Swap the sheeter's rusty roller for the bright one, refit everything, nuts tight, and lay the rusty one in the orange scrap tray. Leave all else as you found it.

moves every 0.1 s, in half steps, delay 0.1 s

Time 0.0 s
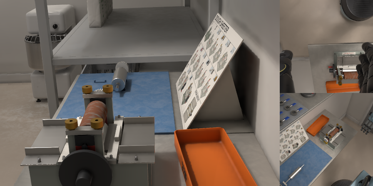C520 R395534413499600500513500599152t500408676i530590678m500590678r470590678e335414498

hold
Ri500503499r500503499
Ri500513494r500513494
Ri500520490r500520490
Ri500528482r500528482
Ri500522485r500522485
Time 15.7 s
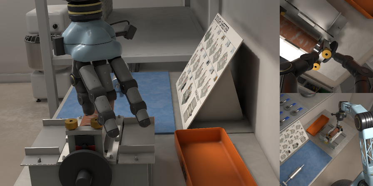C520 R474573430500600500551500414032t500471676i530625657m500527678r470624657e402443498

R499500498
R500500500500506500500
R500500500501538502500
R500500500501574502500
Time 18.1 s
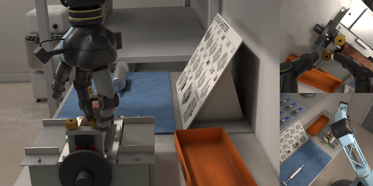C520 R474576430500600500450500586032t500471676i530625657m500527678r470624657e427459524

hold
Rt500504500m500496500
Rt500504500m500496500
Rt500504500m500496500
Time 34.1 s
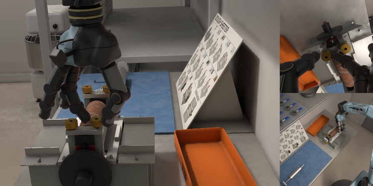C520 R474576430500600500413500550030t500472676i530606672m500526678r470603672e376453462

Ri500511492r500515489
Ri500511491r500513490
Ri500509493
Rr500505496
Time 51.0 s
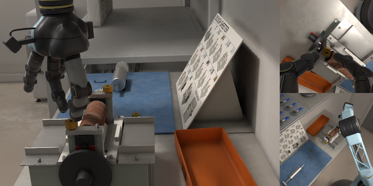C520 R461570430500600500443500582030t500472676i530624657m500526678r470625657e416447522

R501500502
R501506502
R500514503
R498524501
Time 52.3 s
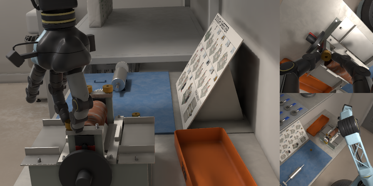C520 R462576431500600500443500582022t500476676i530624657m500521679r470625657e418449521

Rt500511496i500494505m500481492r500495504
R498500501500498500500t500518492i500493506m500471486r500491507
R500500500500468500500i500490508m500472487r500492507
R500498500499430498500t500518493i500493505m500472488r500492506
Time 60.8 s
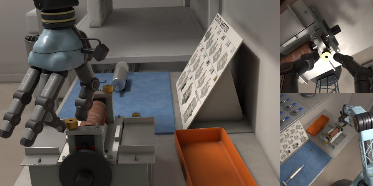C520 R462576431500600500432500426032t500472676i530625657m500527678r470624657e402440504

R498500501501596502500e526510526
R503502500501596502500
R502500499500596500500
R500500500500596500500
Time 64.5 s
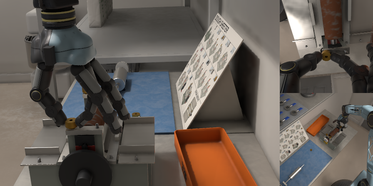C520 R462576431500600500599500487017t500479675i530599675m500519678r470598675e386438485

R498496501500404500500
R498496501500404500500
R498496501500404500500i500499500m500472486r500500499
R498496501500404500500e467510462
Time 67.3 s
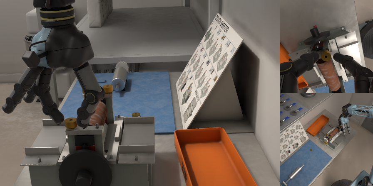C520 R462576431500600500410500543032t500471676i530623658m500527678r470623658e364450457

R500500500500524500500i500505496r500501499
R500500500500562500500i500505496
R501498502500588500500e521480529
R500498503501596502500
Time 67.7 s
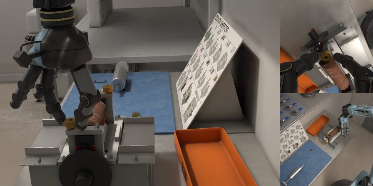C520 R462576431500600500426500567032t500471676i530625657m500527678r470624657e365448459

R500500500501598502500
R502498499500598500500
R501498502500596500500
R498498501500596500500
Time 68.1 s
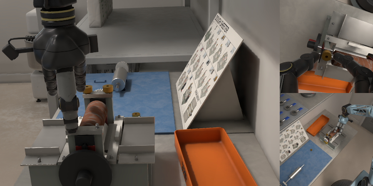C520 R462576431500600500489500599032t500471676i530623658m500527678r470624657e371444466

R498500501501596502500
R501500502501596502500
R500500500500596500500
R500500500500596500500
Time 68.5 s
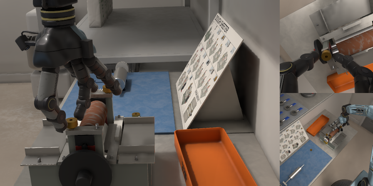C520 R462576431500600500557500582032t500471676i530623658m500527678r470624657e376441474

R500500500500596500500
R500500500500596500500e521494527
R500500500500596500500
R498500501501596502500
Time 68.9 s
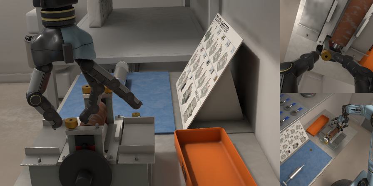C520 R462576431500600500597500525032t500471676i530623658m500527678r470624657e381439480

R501500502501596502500
R501500502500596500500
R500498500500596500500
R498498501502596499500
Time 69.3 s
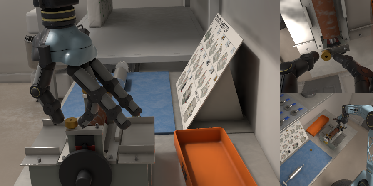C520 R462576431500600500590500456032t500471676i530623658m500527678r470624657e387438487

R501500502500596500500
R500500500500596500500
R501500502501596502500
R498500501501596502500
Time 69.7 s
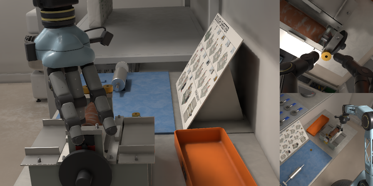C520 R462576431500600500539500408032t500471676i530623658m500527678r470624657e392438494

R500502500500596500500
R501502502500596500500
R501500502500596500500
R500500500500596500500
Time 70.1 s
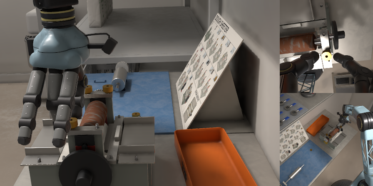C520 R462576431500600500469500405032t500471676i530623658m500527678r470624657e398439500

R500500500500596500500
R500500500501596502500
R501500502501596502500
R500502500500596500500
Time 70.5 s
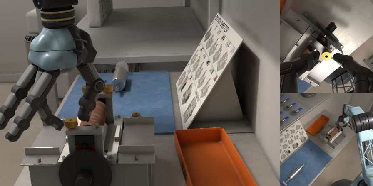C520 R461576431500600500414500449032t500471676i530623658m500527678r470624657e404441507

R500502500500596500500
R500500500501596502500
R500500500501596502500
R500500500500578500500t500503500m500497500
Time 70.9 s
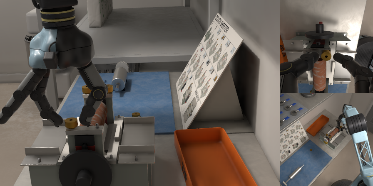C520 R462576431500600500402500518032t500471676i530623658m500527678r470624657e411444514

R500500500500540500500t500504500m500495500
Rt500504500
Rt500504500m500495500
Rt500504500m500495500
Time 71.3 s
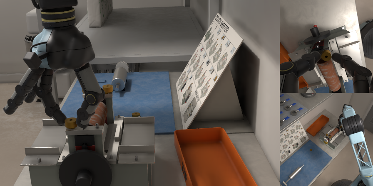C520 R462576431500600500410500543024t500475676i530623658m500522678r470624657e414446517

Rt500504500
R500500500500500500500t500504500m500501500
Rt500505498i500500499m500491496r500498502
Rt500511496i500497503m500480492r500493506
Rt500517492i500493506m500470486
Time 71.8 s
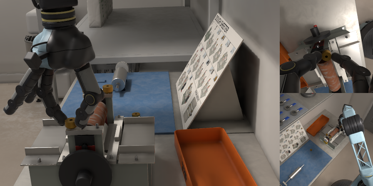C520 R462576431500600500410500543019t500478676i530622660m500520678r470624658e414446517

R500498500500482500500t500517493i500492506m500472488r500492506
R500498500500446500500t500517493i500491507m500472488r500492506e478484479
R500498500499416498500i500492505r500492506
R500498500499404498500i500493505r500492505
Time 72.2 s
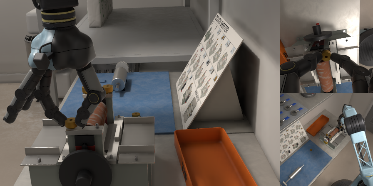C520 R462576431500600500402500519017t500479675i530613667m500519677r470614665e412445515

R500498500499402498500t500517493r500492505
R500498500500402500500i500494504r500492505
R500496500500404500500i500497502r500492505
R500496500499404498500i500499500r500492505
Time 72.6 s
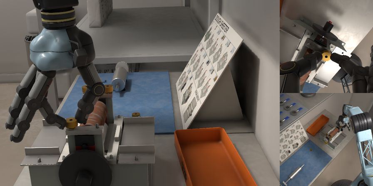C520 R461576431499600500414500449017t500479675i530606672m500519677r470605671e406441508

R500498500499404498500i500500499r500494503
R500496500499402498500i500499500m500472487r500497501
R500496500500402500500i500496502
R500496500500404500500i500493504r500498501
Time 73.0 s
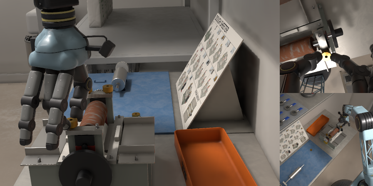C520 R462576431500600499469499405017t500479675i530605672m500519678r470598675e400439502

R501496502500404500500r500497501
R501496502500404497500
R500496500502404499500
R500496500500404500500
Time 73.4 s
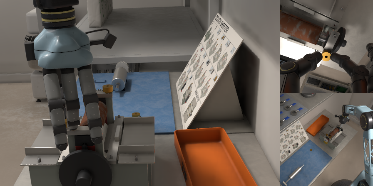C520 R462576431500600500538500407017t500479675i530598675m500519678r470595676e394438496

R501496502500404500500e468498467
R500496503499404498500
R498496501500404500500
R498496501500402500500
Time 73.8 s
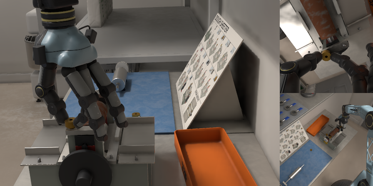C520 R462576431500600500589500455017t500479675i530598675m500519678r470595676e389438489

R498496501500402500500
R498496501500404500500
R498496501500404500500
R498496501500404500500
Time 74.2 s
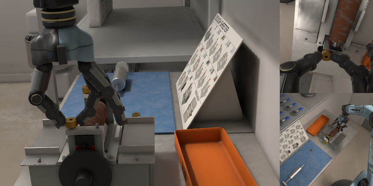C520 R462576431500600500597500524017t500479675i530598675m500519678r470595676e383439482

R498496501499404498500
R498496501499404498500
R497496500500404500500e468512464
R497496500500404500500
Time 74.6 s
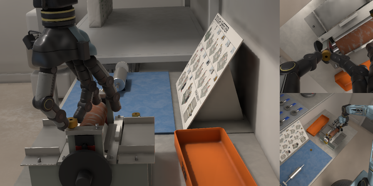C520 R462576431500600500557500582017t500479675i530598675m500519678r470595676e378440476

R497496500500404500500
R497494500500402500500
R497496500500402500500
R497496500499404498500
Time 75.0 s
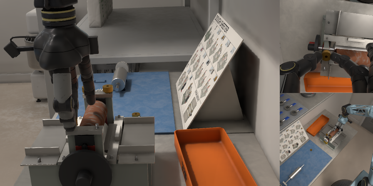C520 R462576431500600500489500599017t500479675i530598675m500519678r470595676e372443468

R497494500499404498500
R499496498498404501500
R499496498498404501500e473524463
R497494497499416498500t500511496m500481493
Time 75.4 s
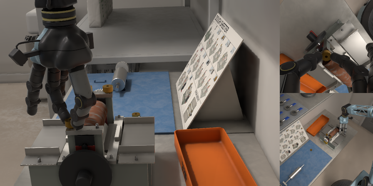C520 R462576431499600500427500568017t500479675i530598675m500519678r470595676e367447461

R497496497502450499500t500503499m500495498
R499496498500484500500t500499500m500501500
hold
Rt500499500
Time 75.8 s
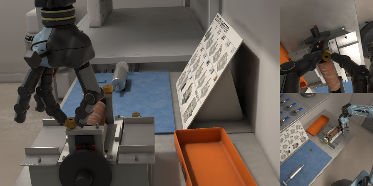C520 R462576431500600500409500542020t500477675i530598675m500521678r470595676e364451456

Rt500499500m500500499
Rt500496500m500503500
Rt500494500i500511494m500506500r500512494
Rt500494500i500516490r500520489
Rt500497500i500516490r500520488
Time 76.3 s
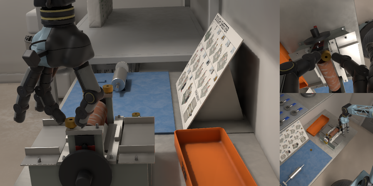C520 R462576431500600500410500543025t500474675i530600675m500523678r470596675e363450457

Ri500513491m500501500r500516489
Ri500512490r500512491
Ri500509492r500509493
hold
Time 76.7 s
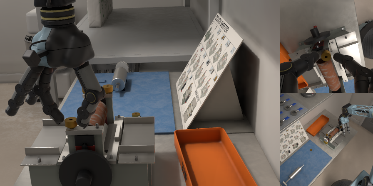C520 R462576431500600500410500543032t500471676i530619662m500527678r470619662e364450457

Rr500502498
R500498500500512500500i500505496
R498500501500548500500i500508493
R498500501500580500500i500505496r500503497
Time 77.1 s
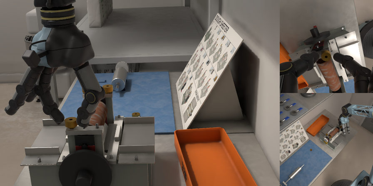C520 R462576431500600500411500546032t500471676i530619662m500527678r470623659e364450457

R501498502500594500500i500504497
R500498500500596500500
R502500499500596500500
R501500502503596500500
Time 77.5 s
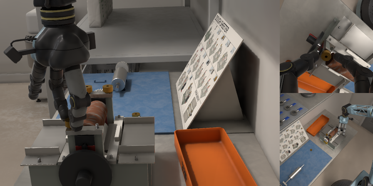C520 R462576431500600500456500590032t500471676i530624657m500527678r470622659e369445464

R501500502502598499500
R500500500500598500500
R498500501501596502500
R500498500501596502500
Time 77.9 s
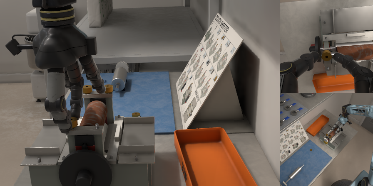C520 R462576431500600500526500596032t500471676i530624658m500527678r470622659e374442471

R500500500500596500500
R501500502500596500500
R500500503501596502500e523492528
R500498500501596502500
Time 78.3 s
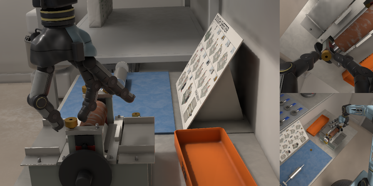C520 R462576431500600500583500556032t500471676i530624658m500527678r470622659e380439478

R499500498500596500500
R500500500500596500500
R500500503500596500500
R500500500501596502500
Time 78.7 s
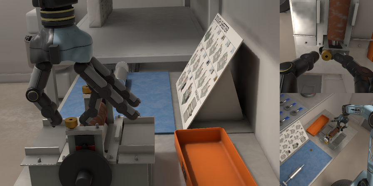C520 R462576431500600500599500488032t500471676i530624658m500527678r470622659e385438485

R500500500501596502500
R500502500500596500500
R501500502500596500500
R500500503500596500500
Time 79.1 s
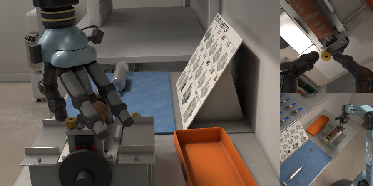C520 R462576431500600500567500426032t500471676i530624658m500527678r470622659e391438491

R500500500500596500500
R500502500500596500500
R500500500501596502500
R498500501501596502500
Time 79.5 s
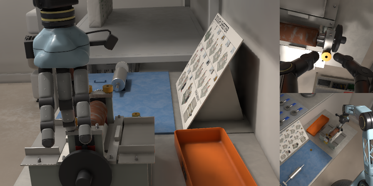C520 R462576431500600500502500400032t500471676i530624658m500527678r470622659e397438498

R500500500500596500500
R500502500500596500500e523508525
R500502500500596500500
R500500500501596502500
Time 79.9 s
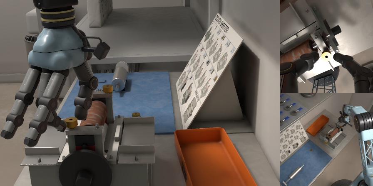C520 R462576431500600500436500423032t500471676i530624658m500527678r470622659e402440504

R501500502501596502500
R501502502500596500500
R500502500500596500500
R500500500501596502500
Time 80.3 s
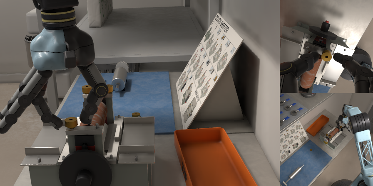C520 R462576431500600500401500484032t500471676i530624658m500527678r470622659e408443511

R500500500501588502500t500501500m500498500r500502498
R500500500500556500500t500504500m500495500
hold
Rt500504500m500495500
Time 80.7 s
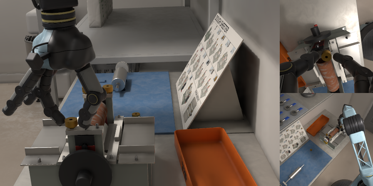C520 R462576431500600500409500542030t500472676i530624658m500525678r470622660e413446516

Rt500504500m500495500
Rt500504500m500495500
R500500500t500504500m500499500
Rt500503499m500494498
Rt500509496i500498502m500483493r500500499
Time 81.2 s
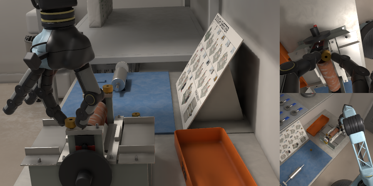C520 R462576431500600500410500543020t500477676i530624658m500521679r470621660e413446516

Rt500515494i500494505m500473488r500496503
R500500500500494500500t500517493i500490508m500471487r500493506
R500498500500462500500t500517493i500491507r500494505
R500498500500426500500i500492506r500495503
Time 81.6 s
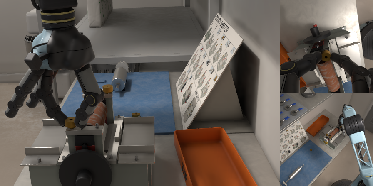C520 R461576431500600500408500539017t500478675i530617664m500518678r470614666e413446516

R500498500499406498500i500492505r500496503
R502498499499402498500i500492505r500497502
R500498500499404498500i500492505
R502498499499404498500i500492505
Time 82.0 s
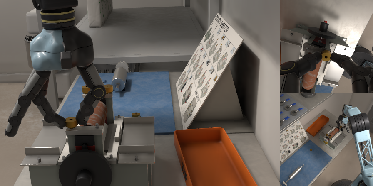C520 R461576431500600500404500472017t500478675i530607670m500518678r470608670e408443511

R502498499499404498500
R501498502499404498500i500495502r500498501
R501496502500404500500
R501496502500404500500
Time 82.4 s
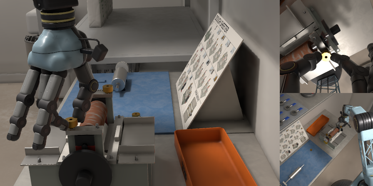C520 R461576431500600500445500416017t500478675i530600674m500518678r470607671e402440505

R501498502499404498500i500496502m500472487r500497502
R501496502499404498500
R501496502500404500500e467494462
R501496502500402500500
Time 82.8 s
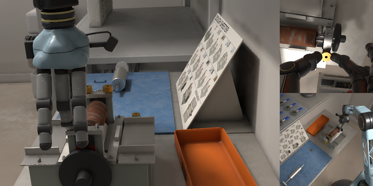C520 R462576431500600499513499401017t500478675i530596676m500518678r470604672e397438498

R500496500502402499500
R500496503500404500500i500499500r500501499
R500496503500404500500
R500496503500404500500
